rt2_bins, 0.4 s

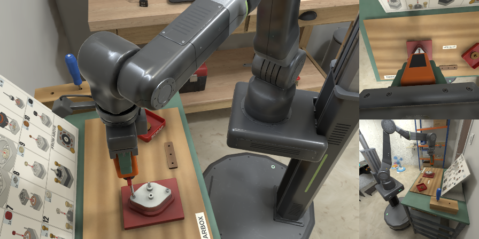R 362 450 1069, 5 2 -100, 42 -91 0, 42. Base. Camera 178 780 1564, 15 -67 -73, -98 -22 0

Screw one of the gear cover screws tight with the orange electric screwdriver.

0 129 128 127 128 128 128 181 128 128 128
